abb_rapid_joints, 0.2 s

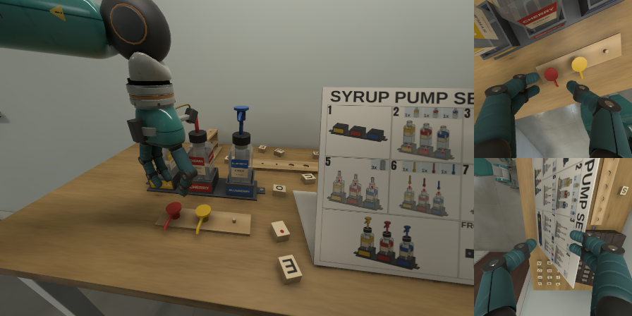R joints 86 84 -54 103 103 -102 38, 442 -334 317, 1 1 -100, 100 7 1, 52, tips 0 -35 145, 12 34 147, -12 34 146. L joints 77 56 -70 110 -102 85 -45, 428 167 98, 1 3 -100, -42 -91 -3, 43, tips 0 30 145, 12 -30 147, -12 -29 147. Torso joints 470. Base. Head 7 29. Camera 198 11 288, 87 11 -48, 12 -99 0
T_ROB_R: MoveAbsJ [86.2,84.0,-53.6,103.4,102.9,-101.6,38.2], vmax, fine, tool0;
T_ROB_R: g_MoveTo 52.0;
T_ROB_R: Set_thumb [0.0,-35.1,145.3];
T_ROB_R: Set_index [11.5,34.1,146.5];
T_ROB_R: Set_middle [-11.5,33.9,146.2];
T_ROB_L: MoveAbsJ [76.7,56.3,-70.2,110.4,-102.0,85.4,-44.7], vmax, fine, tool0;
T_ROB_L: g_MoveTo 42.5;
T_ROB_L: Set_thumb [0.0,30.3,145.3];
T_ROB_L: Set_index [11.5,-29.5,146.6];
T_ROB_L: Set_middle [-11.5,-29.1,146.7];
Set_torso [470.1];
Set_base [0.0,0.0,0.0];
Set_head [6.9,28.5];

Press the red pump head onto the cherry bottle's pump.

T_ROB_R: g_MoveTo 52.6;
T_ROB_R: Set_thumb [0.0,-35.3,145.3];
T_ROB_R: Set_index [11.5,34.4,146.6];
T_ROB_R: Set_middle [-11.5,34.3,146.3];
T_ROB_L: MoveAbsJ [74.3,55.9,-71.9,110.1,-104.9,82.9,-48.7], vmax, fine, tool0;
T_ROB_L: g_MoveTo 42.6;
T_ROB_L: Set_thumb [0.0,30.5,145.3];
T_ROB_L: Set_index [11.5,-29.6,146.5];
T_ROB_L: Set_middle [-11.5,-29.2,146.7];
Set_base [0.1,0.0,0.0];
